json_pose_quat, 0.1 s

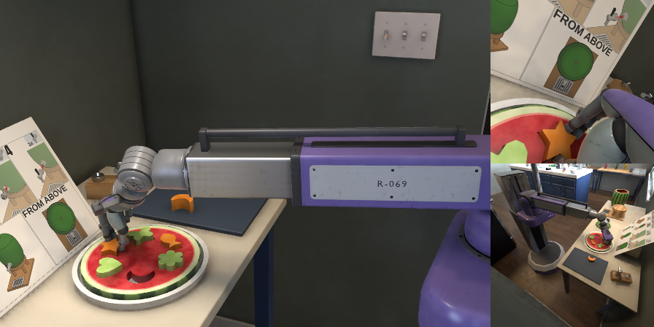R 762 206 41, 0 -2 -100, 97 -26 0, 29, tips 16 24 122, 24 66 123, 7 70 124, -8 29 66, -17 31 58. Base. Camera 40 841 638, 48 -77 -42, -85 -52 -2
{"arm": {"position": [0.762, 0.206, 0.041], "rotation": [0.005, 0.794, 0.608, -0.006], "gripper": 0.029, "thumb": [0.016, 0.024, 0.122], "index": [0.024, 0.066, 0.123], "middle": [0.007, 0.070, 0.124], "ring": [-0.008, 0.029, 0.066], "little": [-0.017, 0.031, 0.058]}, "base": [0.000, 0.000, 0.000]}

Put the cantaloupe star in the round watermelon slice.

{"arm": {"position": [0.762, 0.206, 0.040], "gripper": 0.030, "middle": [0.007, 0.070, 0.123], "ring": [-0.008, 0.029, 0.065], "little": [-0.017, 0.031, 0.059]}}
